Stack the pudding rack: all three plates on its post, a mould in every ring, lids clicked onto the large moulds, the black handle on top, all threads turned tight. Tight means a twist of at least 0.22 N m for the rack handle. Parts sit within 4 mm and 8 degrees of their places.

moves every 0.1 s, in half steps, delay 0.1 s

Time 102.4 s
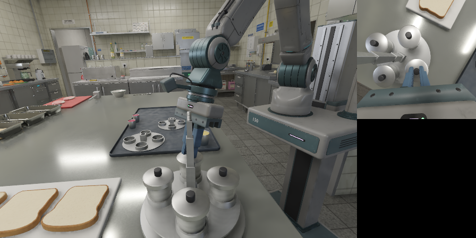C520 R502557341478596484444501583014e572444388

R500500500500500500523
hold
hold
hold
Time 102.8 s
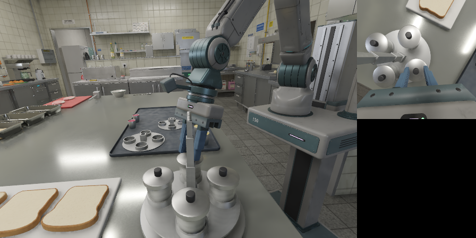C520 R502557341478596484444501583037e572444388

R501496502
R500474503
R494452509500498500500
R480444531497488502500
R466454556492476506500
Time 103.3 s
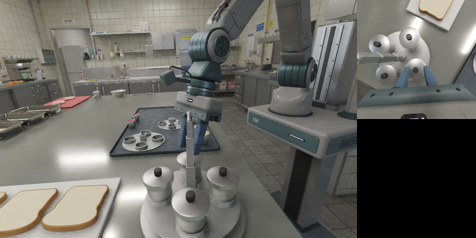C520 R501550343478596483443501582037e574441392

R452482578486468508500
R445508588484464509500
R440522591486462508500
R442524592486462508500
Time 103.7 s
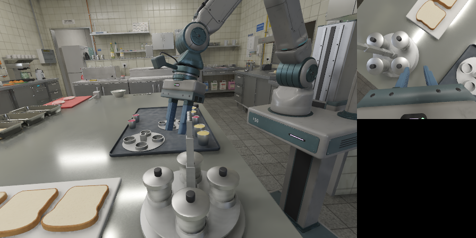C520 R491548359478593469425504566037e564441412

R444524594483462507500
R444524594483462507500
R444526594484462509500e444552601
R445526592484462509500
